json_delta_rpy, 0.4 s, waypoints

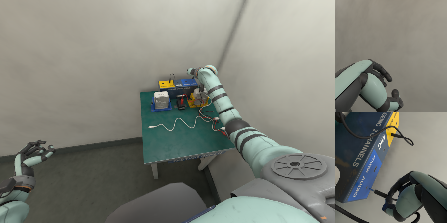R 682 -444 956, 54 -63 -56, 78 63 4, 0, tips 15 32 91, 16 45 93, 5 38 52. L 439 278 970, 70 -69 -19, -71 -71 -4, 12, tips 14 -22 91, 15 -56 92, 5 -36 62. Base. Head -21 45. Camera 122 -30 1386, 58 -26 -77, -36 -93 4

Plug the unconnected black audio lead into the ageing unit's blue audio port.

{"right": {"position": {"x": 0.2, "y": 0.3, "z": -7.1}, "rotation": {"roll": 0.0, "pitch": 0.0, "yaw": -0.4}, "thumb": {"thumb_x": 0.8, "thumb_y": 9.2, "thumb_z": -5.1}, "index": {"index_x": 1.6, "index_y": -9.9, "index_z": -6.2}, "middle": {"middle_x": 0.0, "middle_y": -0.7, "middle_z": 0.7}}, "left": {"position": {"x": 0.1, "y": -0.1, "z": 0.0}, "thumb": {"thumb_x": 0.1, "thumb_y": 0.0, "thumb_z": 0.5}, "index": {"index_x": 0.0, "index_y": -0.1, "index_z": 0.1}, "middle": {"middle_x": 0.0, "middle_y": -0.1, "middle_z": 0.0}}, "base": {"forward": -0.1, "left": 0.0, "turn_left": 0.0}}
